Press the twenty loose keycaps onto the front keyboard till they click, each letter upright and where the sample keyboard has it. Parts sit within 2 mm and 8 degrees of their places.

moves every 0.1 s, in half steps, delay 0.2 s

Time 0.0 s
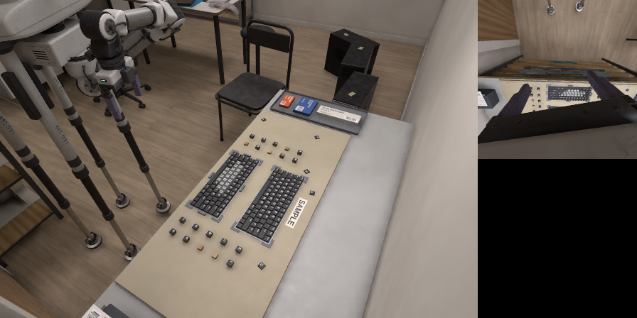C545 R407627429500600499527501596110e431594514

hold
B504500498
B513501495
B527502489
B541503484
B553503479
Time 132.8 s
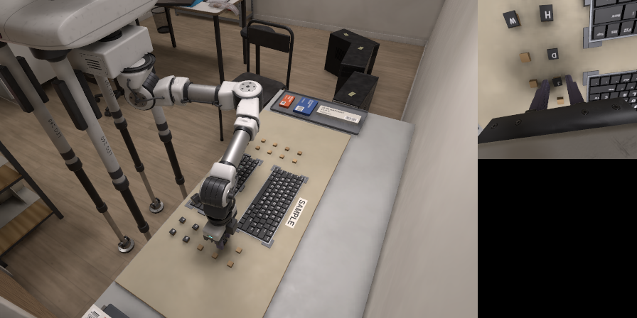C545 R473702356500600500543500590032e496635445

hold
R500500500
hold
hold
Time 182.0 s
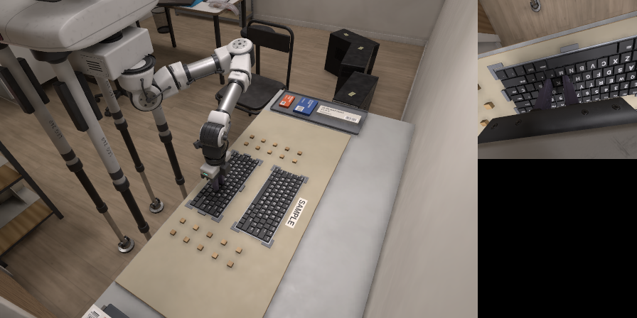C545 R468701410497600502552500585021e492623496

hold
R500500500501500502500
R500506500504500507500
R500514500508500512500
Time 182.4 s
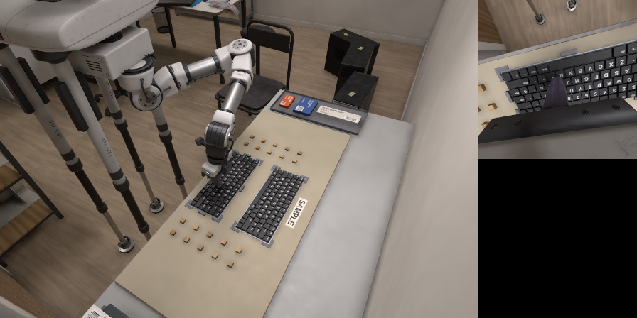C545 R467699411488599507552500585000e492624495

R500524500
R502528499
R500524500
R500524500
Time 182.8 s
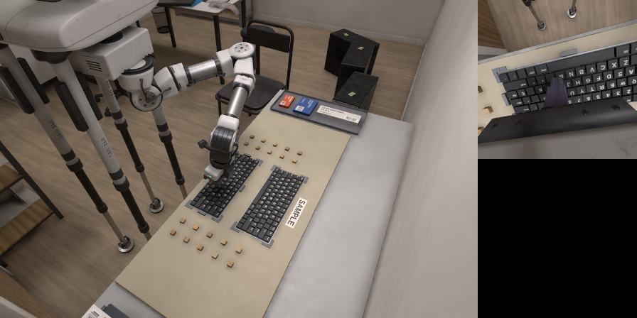C545 R467701411483598511552500585000e493626493

R500526500501500502500
hold
hold
R500496500
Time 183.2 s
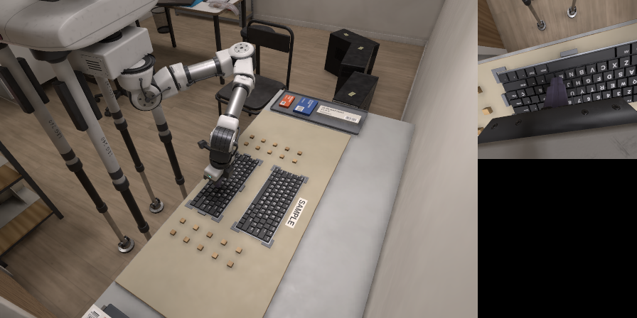C545 R467702411483598511552500585000e493626493

R503468501499500498540
R522446507491500487540
R544434519484500472540
R563432525484500472540
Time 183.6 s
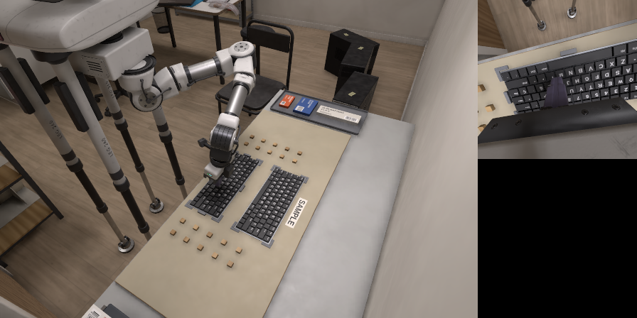C545 R467700411483598511552500585000e493625494

R567432525489500481540
R554446519494500492540
R535466513499500498540
R516484506500500500540
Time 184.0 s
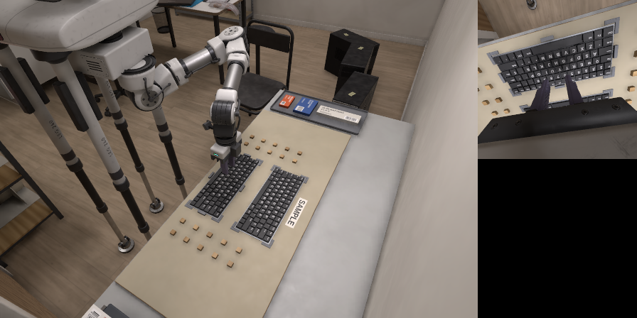C545 R479684416500600500552500585037e486616505

R506496501502500499540
R500500500500500500536
hold
hold
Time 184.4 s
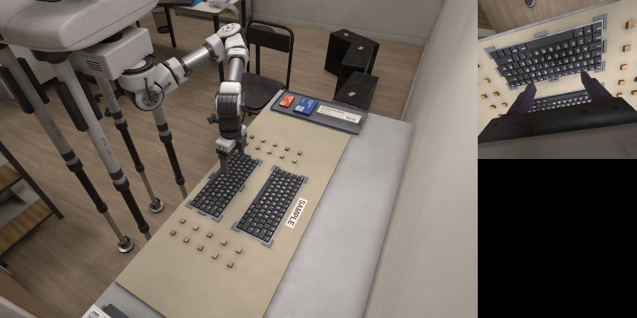C545 R483681417500600500552500585088e484615508

hold
hold
hold
hold
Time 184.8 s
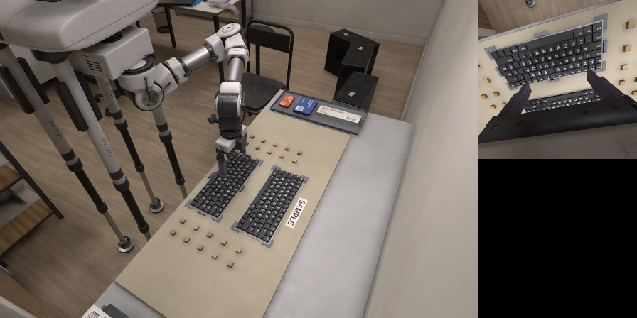C545 R483681417500600500552500585109e484615508

hold
hold
hold
hold
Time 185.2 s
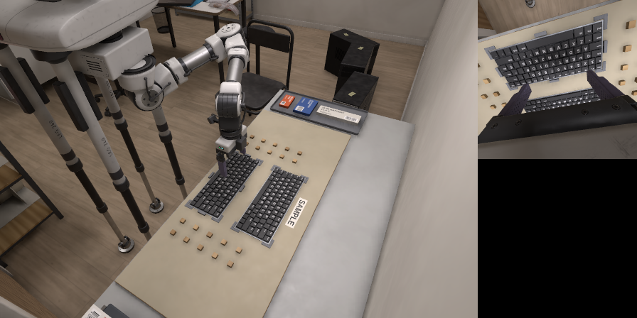C545 R483681417500600500552500585109e484615508

done
